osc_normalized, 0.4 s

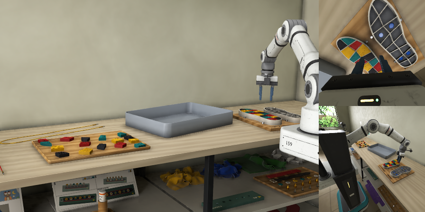R -251 -615 126, 0 -1 -100, -75 67 -1, 44. Base. Camera 1312 1003 492, -48 -86 -19, -87 48 1

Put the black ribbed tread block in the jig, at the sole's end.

[0.000, 0.000, 0.000, 0.000, 0.000, 0.000, 0.19, 0.527, 0.000, 0.000]
